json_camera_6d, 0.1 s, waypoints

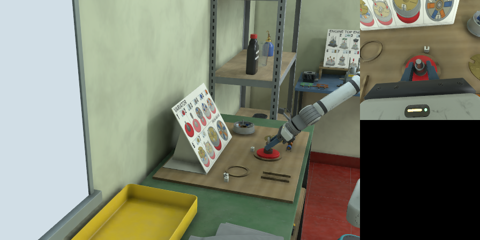R 389 111 1864, -67 59 45, 32 -32 89, 33. Base. Camera 799, 0 -94 -34
{"arm": {"position": [0.389, 0.111, 1.864], "rotation": [-0.668, -0.743, -0.033, 0.316, -0.323, 0.892], "gripper": 0.033}, "base": [0.000, 0.000, 0.000]}

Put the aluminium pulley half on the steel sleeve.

{"arm": {"position": [0.392, 0.109, 1.862], "rotation": [-0.673, -0.739, -0.035, 0.316, -0.329, 0.890], "gripper": 0.033}, "base": [0.000, 0.000, 0.000]}
